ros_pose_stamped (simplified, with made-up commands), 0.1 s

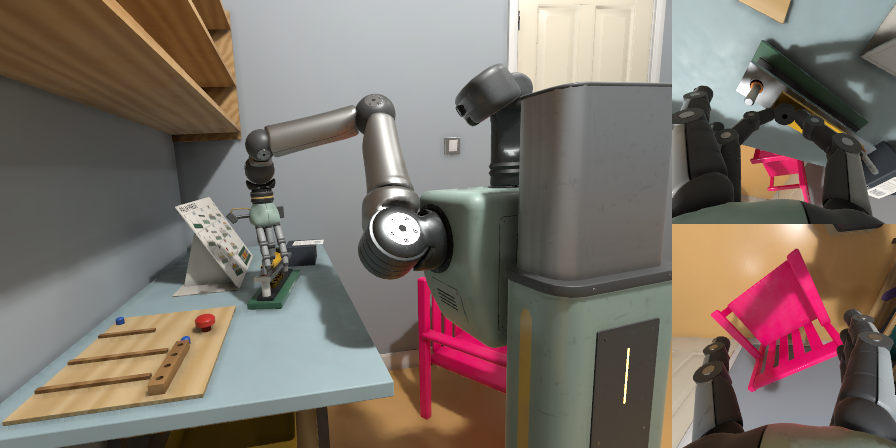R 485 -430 134, 0 0 -100, 0 100 0, 126, tips 0 -75 145, 23 74 147, 0 74 147, -23 74 147. L 416 444 122, 0 0 -100, 98 19 0, 22, tips 0 21 145, 23 -83 142, 0 -18 146, -23 -81 143. Base. Camera -491 492 338, 95 -26 -15, -27 -96 -6
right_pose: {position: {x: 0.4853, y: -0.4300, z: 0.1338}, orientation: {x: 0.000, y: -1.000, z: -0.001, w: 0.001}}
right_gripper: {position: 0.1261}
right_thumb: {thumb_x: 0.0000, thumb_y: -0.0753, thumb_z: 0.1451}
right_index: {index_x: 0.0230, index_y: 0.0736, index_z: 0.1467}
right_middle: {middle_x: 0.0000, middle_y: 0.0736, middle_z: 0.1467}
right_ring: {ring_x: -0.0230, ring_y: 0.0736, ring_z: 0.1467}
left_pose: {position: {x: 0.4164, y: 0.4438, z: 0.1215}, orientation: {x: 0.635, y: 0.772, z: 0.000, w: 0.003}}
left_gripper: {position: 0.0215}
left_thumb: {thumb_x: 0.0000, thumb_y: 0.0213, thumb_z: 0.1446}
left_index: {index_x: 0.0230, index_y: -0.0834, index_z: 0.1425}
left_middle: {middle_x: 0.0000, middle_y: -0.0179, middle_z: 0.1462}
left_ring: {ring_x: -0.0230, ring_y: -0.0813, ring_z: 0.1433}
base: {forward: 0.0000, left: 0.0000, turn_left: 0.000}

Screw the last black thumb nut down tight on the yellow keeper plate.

right_pose: {position: {x: 0.4853, y: -0.4300, z: 0.1337}, orientation: {x: 0.000, y: -1.000, z: -0.001, w: 0.001}}
left_pose: {position: {x: 0.4164, y: 0.4438, z: 0.1214}, orientation: {x: 0.525, y: 0.851, z: 0.000, w: 0.002}}
left_gripper: {position: 0.0226}
left_thumb: {thumb_x: 0.0000, thumb_y: 0.0223, thumb_z: 0.1446}
left_index: {index_x: 0.0230, index_y: -0.0837, index_z: 0.1422}
left_middle: {middle_x: 0.0000, middle_y: -0.0187, middle_z: 0.1461}
left_ring: {ring_x: -0.0230, ring_y: -0.0813, ring_z: 0.1445}
